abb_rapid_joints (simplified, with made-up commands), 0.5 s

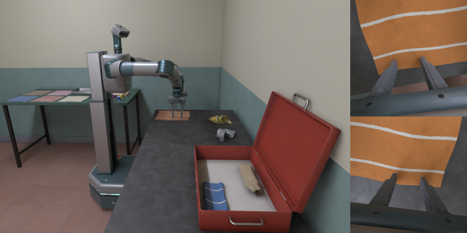R joints 96 28 -120 113 -96 62 -2, 524 -115 27, 0 2 -100, 100 -5 0, 56. L joints 79 30 -95 110 -103 82 -12, 534 94 27, -1 -1 -100, -100 6 1, 57. Torso joints 679. Base. Camera 609 -1922 625, -5 95 -31, 100 5 -1
T_ROB_R: MoveAbsJ [96.4,28.0,-119.6,113.3,-95.7,62.3,-1.7], v10, fine, tool0;
T_ROB_R: g_MoveTo 56.3;
T_ROB_L: MoveAbsJ [78.8,29.5,-95.4,109.9,-102.8,82.5,-11.7], v10, fine, tool0;
T_ROB_L: g_MoveTo 56.5;
Set_torso [678.7];
Set_base [0.0,0.0,0.0];

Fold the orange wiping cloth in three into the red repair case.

T_ROB_R: MoveAbsJ [94.9,27.8,-120.1,112.4,-97.2,61.6,-1.7], v30, fine, tool0;
T_ROB_L: MoveAbsJ [77.5,29.3,-96.1,109.0,-104.2,81.4,-12.1], v30, fine, tool0;
Set_base [0.0,0.1,0.0];
